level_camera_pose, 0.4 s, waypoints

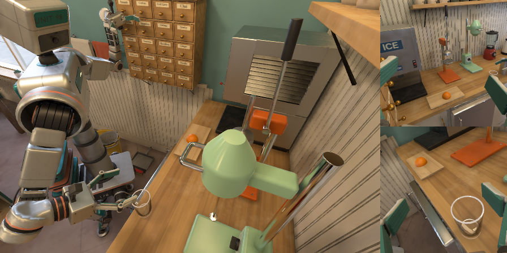R -222 564 340, 68 39 63, 66 5 -75, 125. L -351 188 1124, 69 7 -72, -70 29 -65, 144. Camera 752, 1 64 77, 100 -2 0
R445641335568539563566505425125 L412547531569507428430529435144

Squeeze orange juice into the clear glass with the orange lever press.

R437658319571542556562500422125
